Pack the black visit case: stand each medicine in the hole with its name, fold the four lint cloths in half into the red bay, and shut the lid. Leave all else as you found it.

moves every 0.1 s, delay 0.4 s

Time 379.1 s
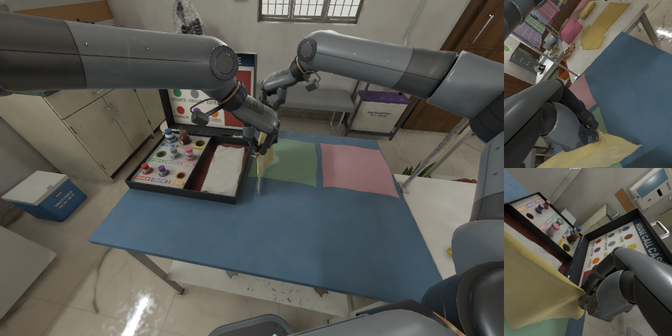C546 R516576394497598522405490530000t517540622i524555625m506552624r486543556e593532306 L505576344504598520401501514000t516464625i524448625m506451625r486457556e413512285 E489546

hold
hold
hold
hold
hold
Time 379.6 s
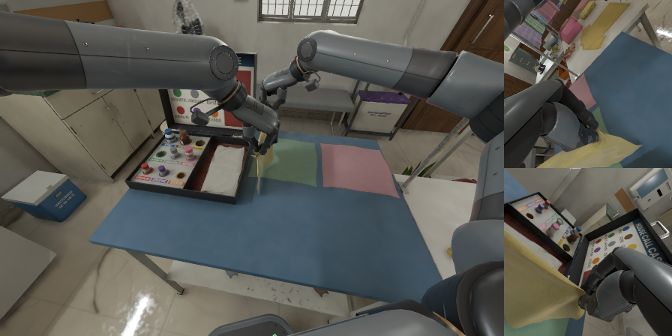C546 R516576394497598522405490530000t517540622i524555625m506552624r486543556e593532306 L505576344504598520401501514000t516464625i524448625m506451625r486457556e413512285 E489546

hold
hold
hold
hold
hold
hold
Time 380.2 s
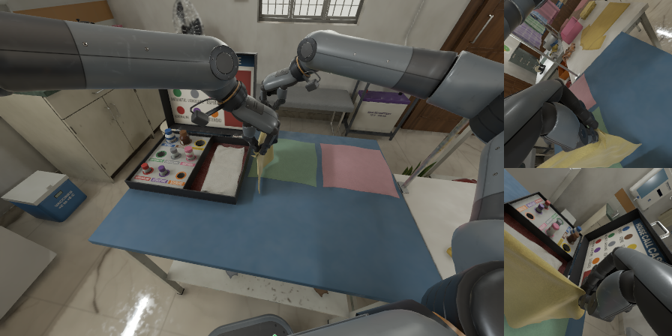C546 R516576394497598522405490530000t517540622i524555625m506552624r486543556e593532306 L505576344504598520401501514000t516464625i524448625m506451625r486457556e413512285 E489546

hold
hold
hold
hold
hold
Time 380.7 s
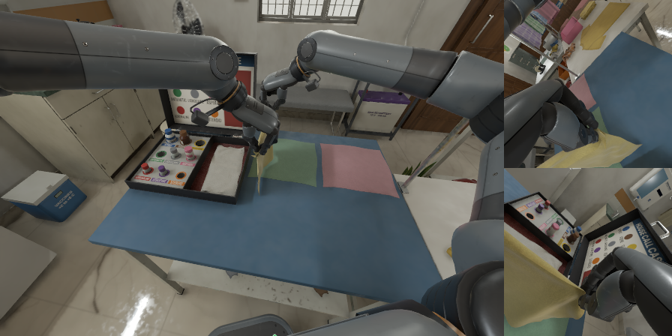C546 R516576394497598522405490530000t517540622i524555625m506552624r486543556e593532306 L505576344504598520401501514000t516464625i524448625m506451625r486457556e413512285 E489546

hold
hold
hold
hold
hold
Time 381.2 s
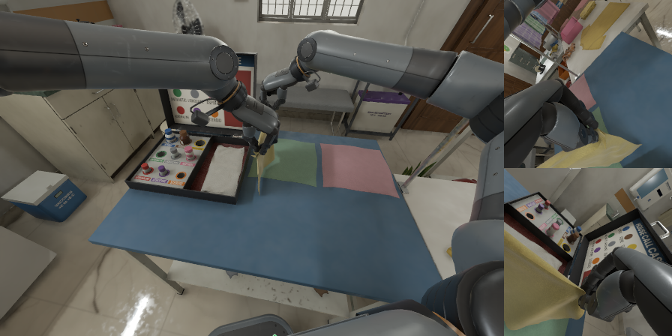C546 R516576394497598522405490530000t517540622i524555625m506552624r486543556e593532306 L505576344504598520401501514000t516464625i524448625m506451625r486457556e413512285 E489546

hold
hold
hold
R498504501 L498499500
R496508502 L495497501
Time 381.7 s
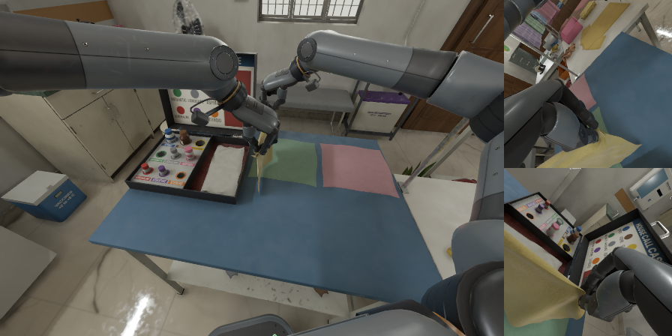C546 R516576394497598522405490530000t517540622i524555625m506552624r486543556e593532306 L505576344504598520401501514000t516464625i524448625m506451625r486457556e413512285 E489546

R492511503 L491496502
R488511503 L487496502e494498494
R485508503 L484497502
R483504503 L483498502
R482501504 L482499502
R482500504 L482500502
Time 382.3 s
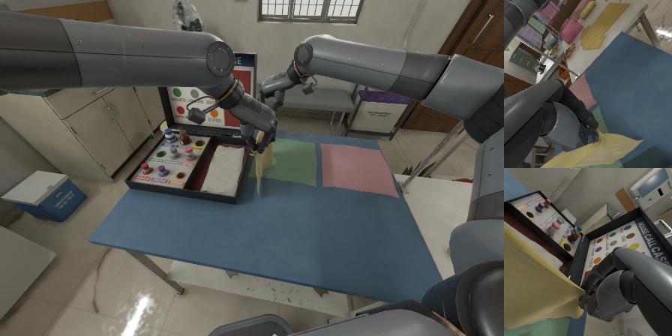C546 R514579394497598522405490530000t517540622i524555625m506552624r486543556e592533307 L503575344504598520401501514000t516464625i524448625m506451625r486457556e411512285 E489546

R482500503e487497507 L481500502
R482500503 L482500502
R482500504 L482501502
R483502504 L482503501e491501494
R483504504 L482505502
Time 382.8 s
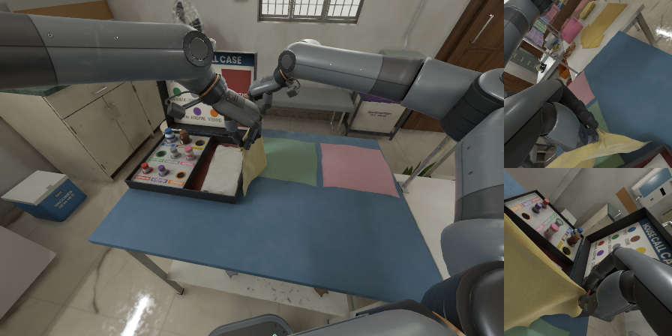C546 R505581396497598521405491530000t517540622i524555625m506552624r486543556e586534311 L494574346504598520401501514000t516464625i524448625m506451625r486457556e406513282 E489546

R483506503501500501500 L483506502501500500500
R485508503501501501500 L483508502
R487509503501501501500 L484510501
R489509503 L485511501
R490509502 L485511501
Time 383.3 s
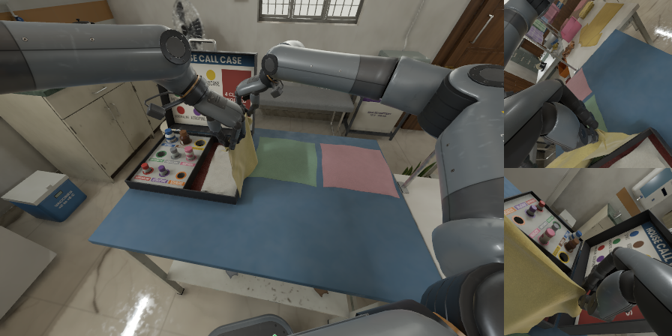C546 R495582398497598521405490530000t517540622i524555625m506552624r486543556e579534315 L485575348504598520401501514000t516464625i524448625m506451625r486457556e401515279 E489546

R489509502501501501500 L485511501501500500500
R487511503502501501500 L485512501e494503495
R486511503 L485512501
R486511503501501501500 L486511502
R488511503e490502503 L485511502
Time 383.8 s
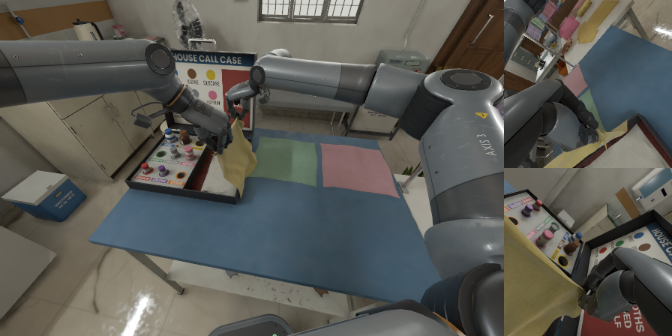C546 R488587399496597522406489531000t517540622i524555625m506552624r486543556e574537318 L476580349504598521401501514000t516464625i524448625m506451625r486457556e397519277 E489546

R489510502501501500500 L485511501501499500500
R490507502501501500500 L484511501
R492507502501501501500 L484511501
R491509502501501501500 L485512501
R489510502501502501500 L485512501501500500500
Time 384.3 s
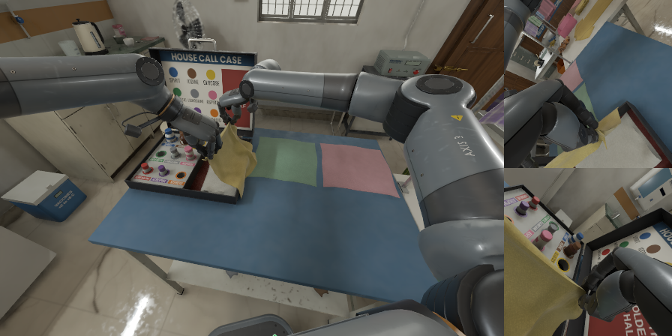C546 R480593400495597523406487532000t517540622i524555625m506552624r486543556e569539320 L468586350504597522401501514000t516464625i524448625m506451625r486457556e394521276 E489546

R487510503 L485512502
R486510503501501501500 L485511501
R487510503501502501500 L484511501e497503498
R488510503501502501500 L484511502
R487509503502502501500 L485511502
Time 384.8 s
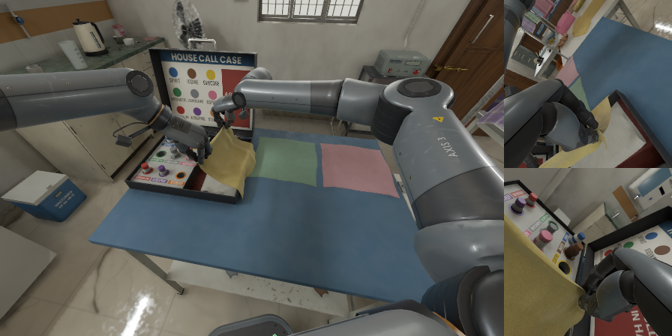C546 R474597401494597525407486534000t517540622i524555625m506552624r486543556e564541321 L460593352504597524401501514000t516464625i524448625m506451625r486457556e390525274 E489546

R488509503502502501500 L485511501
R490506502 L488509500
R494504502 L492506500
R498502502
hold
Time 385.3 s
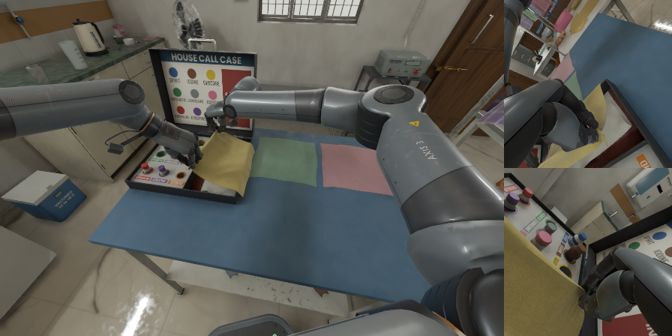C546 R467603402494596526409484537000t517540622i524555625m506552624r486543556e557544323 L452598353504597524401501514000t516464625i524448625m506451625r486457556e388528273 E489546

hold
hold
R498501501500501501500 L498501499
R495502501e494497500 L496502500
R493503502501501500500e492499500 L495503500
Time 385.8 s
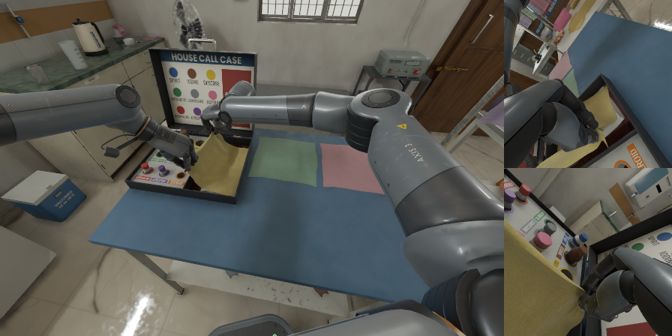C546 R463605403493596527409483538000t517540622i524555625m506552624r486543556e554546323 L449601354504597524401501514000t516464625i524448625m506451625r486457556e387530272 E489546

R491503503501501500500e492503499 L494503500
R490504502501501501500e491504500 L494504500
R490503503501501501500 L494504500
R490503503501502501500 L494504500
R491504502 L494504500
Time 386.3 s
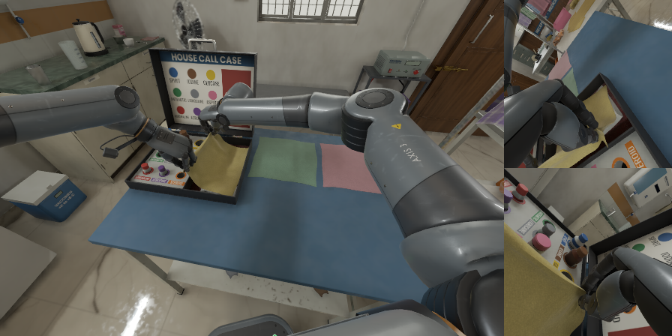C546 R461606403493596528410482539000t517540622i524555625m506552624r486543556e552546323 L448602354504597524401501514000t516464625i524448625m506451625r486457556e387530272 E489546

R493503502 L495503500
R496502502
R498501501 L499501499
hold
hold
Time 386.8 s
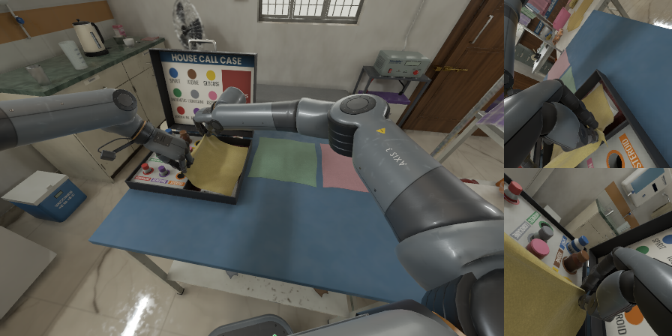C546 R455608404492595529411480540000t517540622i524555625m506552624r486543556e547548323 L445604354504597524401501514000t516464625i524448625m506451625r486457556e387532272 E489546

R504500500 L503502499
R508501499500500501500 L508503498500500501500
R512502499 L512504497500500502500
R515503499 L515504497500500503500
R515503498 L516505496500500503500e507494506
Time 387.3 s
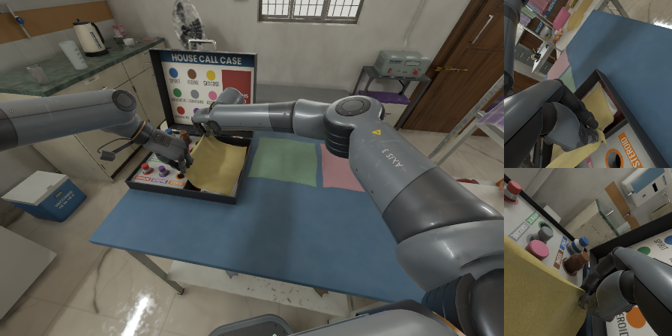C546 R454609405492595529411480540000t517540622i524555625m506552624r486543556e545549323 L444605354504597524401501514000t516464625i524448625m506451625r486457556e386532272 E489546

R514503498 L516505496500500502500
R514503498501499501500e515497499 L516505496499500502500
R514504498 L515507496499500503500
R515505498 L515507497500500503500
R515505498499499500500 L515507497500500502500
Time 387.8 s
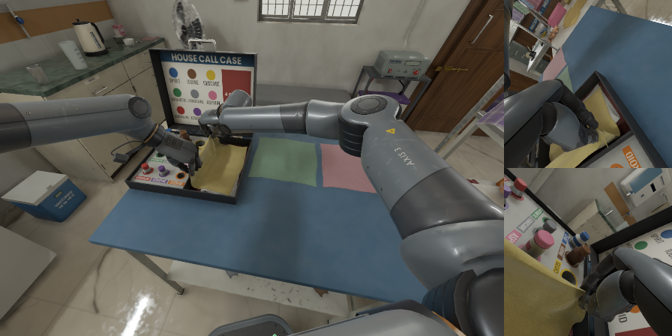C546 R461610404491595529411479540000t517540622i524555625m506552624r486543556e552549323 L452607353500597524401497514000t516464625i524448625m506451625r486457556e389530274 E489546

R514506498 L514509496500500502500
R513506498500499500500 L514510496500500502500e509495508
R513507498500499500500 L513510496500500503500
R513507498 L514510496
R513508498499499501500 L514511496500500502500
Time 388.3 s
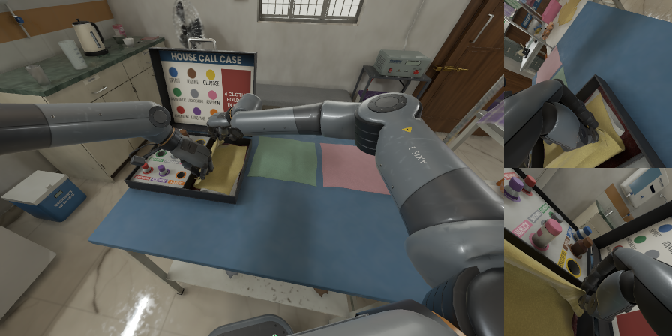C546 R468612402489595529410478539000t517540622i524555625m506552624r486543556e559548323 L460610352496597523401493514000t516464625i524448625m506451625r486457556e392529278 E489546

R513508499 L512510497500500502500
R510505499500499500500 L509508498500500502500
R507503499500499500500 L507505498
L503503498500500501500
hold
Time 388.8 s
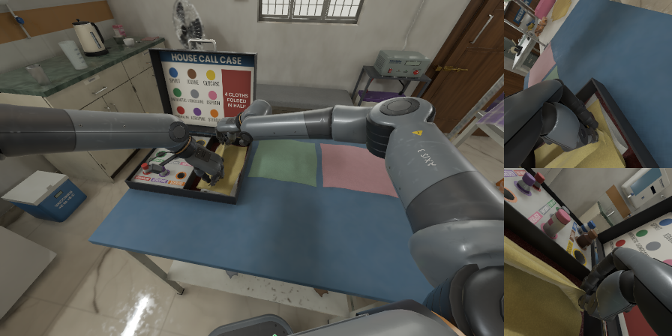C546 R475617401488595529410478537000t517540622i524555625m506552624r486543556e565549322 L467616350492597523402488514000t516464625i524448625m506451625r486457556e398528283 E489546

hold
L500500499
hold
L498500499
R499500500 L496500499
L494500500
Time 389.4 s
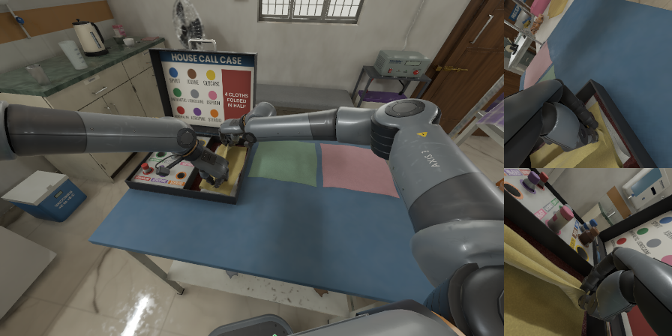C546 R477618401488595528410477536000t517540622i524555625m506552624r486543556e567550321 L470617350490597523402487514000t516464625i524448625m506451625r486457556e400528285 E489546

R498500501 L493500500
R498499501 L493499500
L493499500
R499499501 L494500500
L496500499
hold
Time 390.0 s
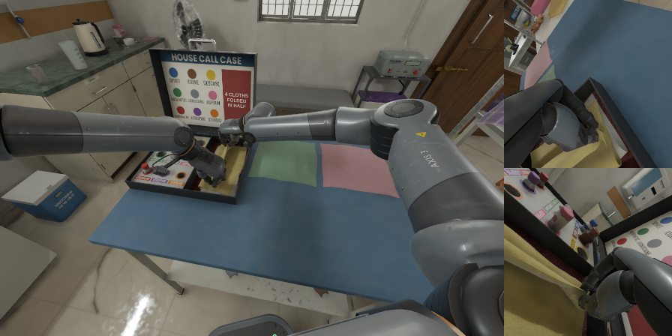C546 R476618401488595528410478536000t517540622i524555625m506552624r486543556e567550321 L468617350490597523402487514000t516464625i524448625m506451625r486457556e399528284 E489546

hold
hold
Rt501509497i499493498m500497498r500500501 Lt503482494i499509497m500505497r500500501
Rt500497500i500504500m500507500r500499504 Lt502496497i500496500m500493499r500501504
Rt500484501i501512500m500519501r500497507 Lt501512499i501484501m500480500r500503507
